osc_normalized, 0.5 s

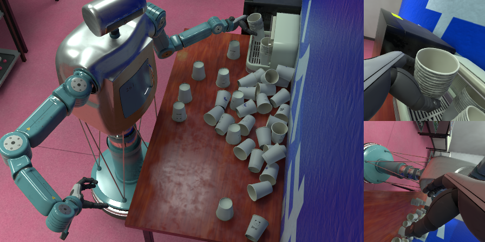R 310 -472 273, 39 66 -64, -88 46 -7, 84, tips 15 -3 125, 21 96 126, 4 97 126. L 343 731 141, 90 21 -38, 22 -98 0, 57, tips 15 -8 124, 21 -81 125, 4 -79 126. Base. Camera 977 -943 1614, -34 52 -78, 85 52 -3

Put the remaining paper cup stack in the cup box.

[0.000, 0.000, 0.000, 0.000, 0.000, 0.000, -0.75, 0.000, 0.000, 0.000, 0.000, 0.000, 0.000, 0.000, 0.000, 0.000, 0.148, 0.058, -0.292, -0.094, 0.239, -0.005, 0.18, 0.006, -0.006, 0.001, 0.000, 0.011, 0.000, 0.000, 0.012, 0.000, 0.000, 0.000, 0.000]
